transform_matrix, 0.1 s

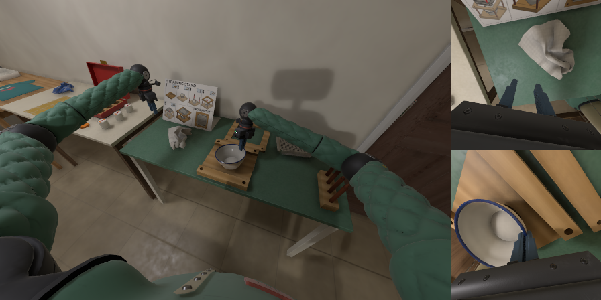R 755 14 86, -27 6 -96, 67 -71 -23, 3. L 881 566 202, 0 0 -100, -58 -81 0, 35. Base. Camera 143 19 682, 69 10 -71, 15 -99 0
right matrix: 0.692 0.669 -0.272 0.755 0.706 -0.706 0.058 0.014 -0.153 -0.232 -0.961 0.086; gripper: 0.003
left matrix: 0.815 -0.580 -0.002 0.881 -0.580 -0.815 0.003 0.566 -0.003 -0.001 -1.000 0.202; gripper: 0.035
base: 0.000 0.000 0.000

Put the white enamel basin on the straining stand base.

right matrix: 0.693 0.672 -0.262 0.756 0.708 -0.703 0.071 0.014 -0.137 -0.235 -0.962 0.092; gripper: 0.000
left matrix: 0.815 -0.580 -0.002 0.881 -0.580 -0.815 0.004 0.565 -0.004 -0.002 -1.000 0.202
